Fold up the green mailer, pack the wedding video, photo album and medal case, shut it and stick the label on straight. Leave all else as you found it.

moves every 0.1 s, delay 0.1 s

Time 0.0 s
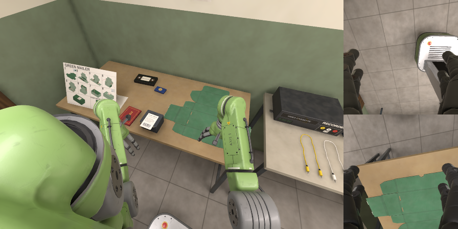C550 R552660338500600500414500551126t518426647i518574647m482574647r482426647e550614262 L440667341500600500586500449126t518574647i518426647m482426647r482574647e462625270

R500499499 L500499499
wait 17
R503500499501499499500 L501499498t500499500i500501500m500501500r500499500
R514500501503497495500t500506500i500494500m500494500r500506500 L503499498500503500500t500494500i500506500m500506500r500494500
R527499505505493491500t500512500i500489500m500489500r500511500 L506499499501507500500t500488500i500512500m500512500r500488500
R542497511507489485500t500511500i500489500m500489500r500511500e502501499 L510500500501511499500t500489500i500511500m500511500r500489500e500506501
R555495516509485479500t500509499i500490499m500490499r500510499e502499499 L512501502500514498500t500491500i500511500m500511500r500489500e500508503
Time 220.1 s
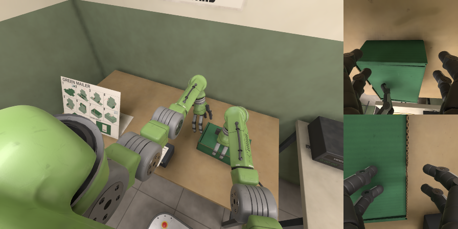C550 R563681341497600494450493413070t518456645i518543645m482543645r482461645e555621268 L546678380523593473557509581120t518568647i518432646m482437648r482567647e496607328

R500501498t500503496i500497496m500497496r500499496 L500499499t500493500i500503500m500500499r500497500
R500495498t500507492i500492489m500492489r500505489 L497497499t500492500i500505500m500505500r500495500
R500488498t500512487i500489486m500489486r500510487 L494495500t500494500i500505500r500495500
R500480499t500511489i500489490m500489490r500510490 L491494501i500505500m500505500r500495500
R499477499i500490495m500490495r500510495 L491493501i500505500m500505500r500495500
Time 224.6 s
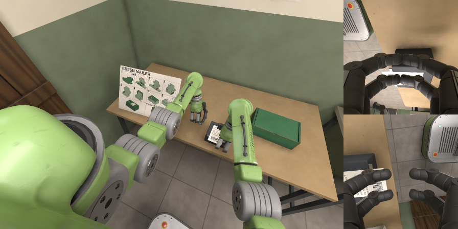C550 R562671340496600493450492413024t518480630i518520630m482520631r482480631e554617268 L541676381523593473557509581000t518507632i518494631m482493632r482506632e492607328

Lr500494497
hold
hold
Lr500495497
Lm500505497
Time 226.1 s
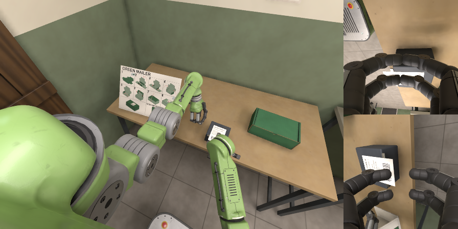C550 R557674340527582550460557428024t518480630i518520630m482520631r482480631e547639236 L541675381523593473557509581000t518508631i518496631m482494631r482506631e493607328

R491508496526499486500 Li500502498
R492507496523499488500
R493506497519498490500
R494505497514499493500
R496504498509500496500 Lr500498498
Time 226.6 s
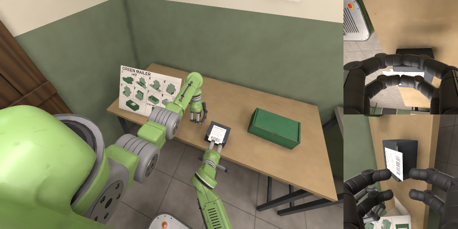C550 R553677339541548578478588458024t518480630i518520630m482520631r482480631e548645216 L541675381523593473557509581000t518508630i518495630m482494631r482506631e493607329

R499502499 Lm500502498
hold
hold
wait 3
L500499499
R500500500
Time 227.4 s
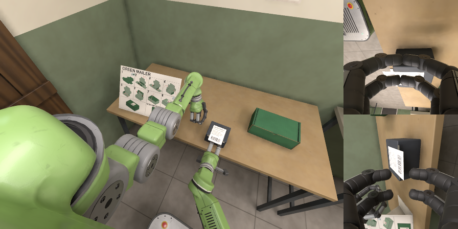C550 R553677339542542580480591463024t518480630i518520630m482520631r482480631e548646214 L541675381523593473557509581000t518508630i518495630m482494630r482506630e493607328

hold
hold
hold
R502504504501500499500
R505509510
R507513515502500499500
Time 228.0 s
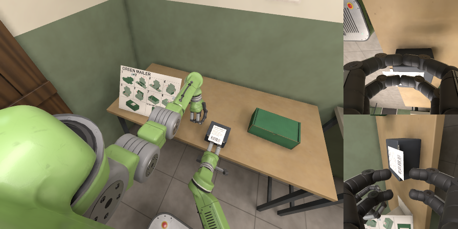C550 R553678340542542581480591463024t518480630i518520630m482520631r482480631e548646215 L541675381523593473557509581000t518508630i518495630m482494630r482506630e493607329

R508516518503499499500
R509515518502499499500
R508511516502500499500
R507506514
R506503512
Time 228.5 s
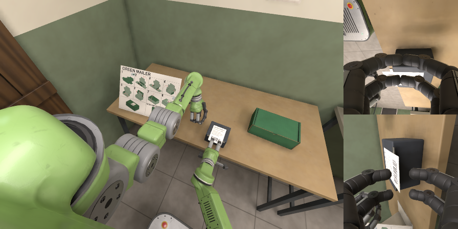C550 R558686349543538582482593467024t518480630i518520630m482520631r482480631e546647223 L541675381523593473557509581000t518508630i518495630m482494630r482506630e493607328

R507501512
R507501512
R507500511
R505499509
R503499505
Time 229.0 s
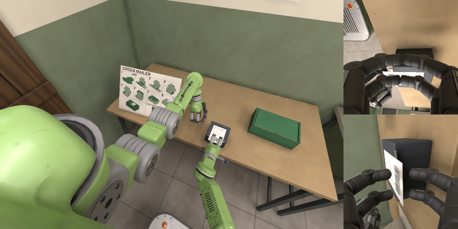C550 R562687357543537582483593467024t518480630i518520630m482520631r482480631e546646230 L541675381523593473557509581000t518508630i518495630m482494630r482506630e493607328

Lr500498499
hold
hold
Rt500505500i500495500m500495500r500505500
hold
Rt500505500i500495500m500495500r500505500
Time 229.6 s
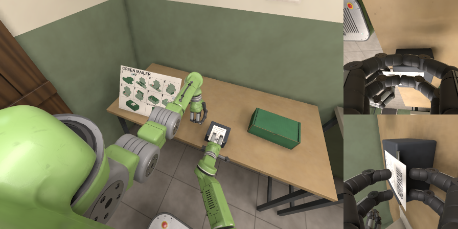C550 R562687358543537582483593467022t518481630i518519630m482519631r482481631e546646232 L541675381523593473557509581000t518508630i518495630m482494630r482506630e493607328

Rt500503500i500495500m500495500r500505500
Rt500502500i500495500m500495500r500505500
Rt500503500i500495500m500495500r500505500 Lm500502499
Rt500503500i500495500m500495500r500505500
Rt500504500i500495500m500495500r500505500
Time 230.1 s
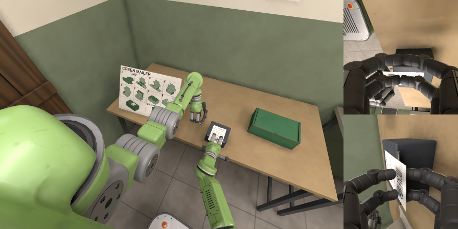C550 R562687358543537582483593467008t518487631i518511631m482511631r482489631e546646232 L541675381523593473557509581000t518508630i518495630m482494630r482506630e493607328

Rt500504500i500495500m500495500r500505500
Rt500504500i500496500m500495500r500502500
R500500499t500500499i500499499m500499499
Rt500503497i500494495m500494495r500508495
Rt500506495i500488492m500489492r500514491
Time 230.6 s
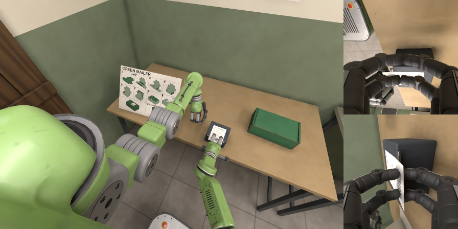C550 R562687358543537582483593467000t518491631i518507631m482507632r482491632e546646232 L541675381523593473557509581000t518508630i518495630m482494630r482506630e493607329

Rt500509494i500485490m500485490r500517489
Ri500487491m500487491r500517489 Lr500499499
R499501497i500488492m500489492
R499498496m500489493r500516490
R498493494r500517489 Lr500498499
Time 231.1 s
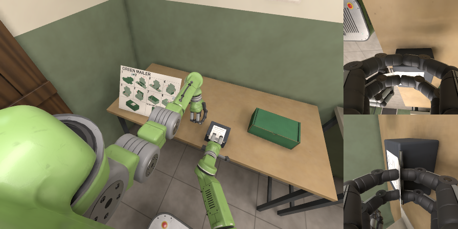C550 R562686359543537583482593468000t518492630i518504629m482504629r482492631e546646232 L541675381523593473557509581000t518508630i518495630m482494630r482507630e493607329

R497488492
R496483492
R496480493
R498476493 L501497496501500499500
R500473492 L504494491502499498500
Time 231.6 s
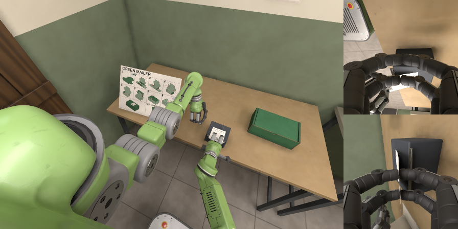C550 R561679356542537582482593467000t518492630i518504629m482505630r482493631e546646228 L541675381523593473557509581000t518508630i518495630m482494630r482507630e493607329

R505474489500501500500 L507490484504498497500
R513478485500502500500 L509486477506497497500
R519484482500503500500 L510483474506497496500
R522488481501504500500 L510483474505497495500
R520491484 L509486478505497496500
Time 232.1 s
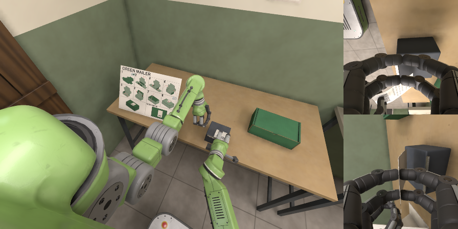C550 R566667349544538581482592467000t518492630i518504629m482505630r482493631e547645221 L545669373530594482554499584000t518508630i518495630m482494630r482507630e490617316

R515494489500502499500 L508490484503498497500r500497499
R509496493500502499500 L505494490502499498500
hold
R501499499 L500499499
hold
